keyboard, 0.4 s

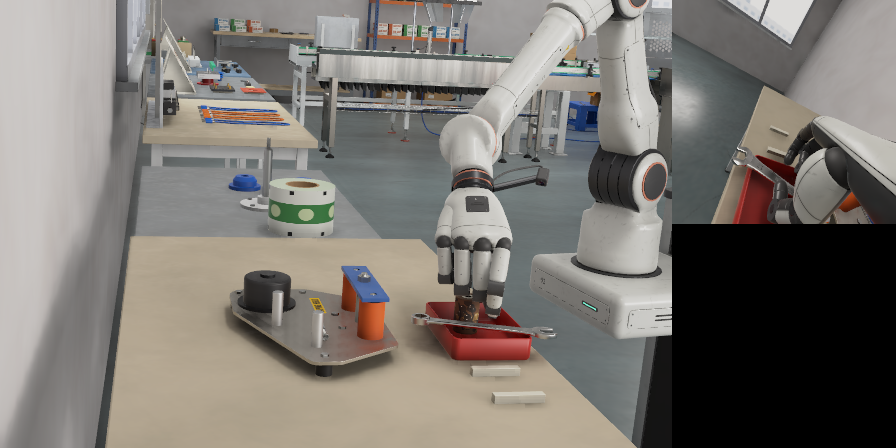R 253 442 1324, 7 98 -16, -10 -15 -98, 16, tips 24 41 155, 24 94 157, 9 62 105, -14 57 94, -30 55 84. Base. Camera 1347, 1 23 97, 100 -6 0

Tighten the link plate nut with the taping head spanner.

> a14 r31 w4 i4 e2 j3 x1
